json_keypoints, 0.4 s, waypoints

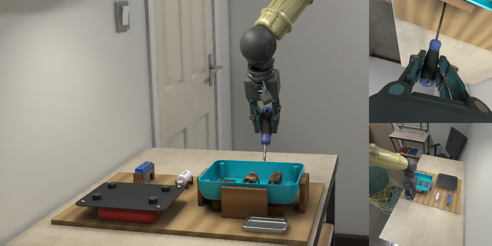R 581 -155 1017, -2 -44 -90, 100 -5 0, 32. Base. Camera 394 1362 1339, 25 -95 -20, -97 -25 -4
{"arm": {"points": [583.6, -101.8, 1124.5, 555.2, -153.4, 1016.8, 606.7, -156.0, 1016.7]}, "base": [0.0, 0.0, 0.000]}

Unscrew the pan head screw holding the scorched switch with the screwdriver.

{"arm": {"points": [584.1, -108.1, 1150.4, 572.8, -126.6, 1031.9, 592.8, -127.7, 1031.8]}, "base": [-0.1, 0.1, 0.000]}
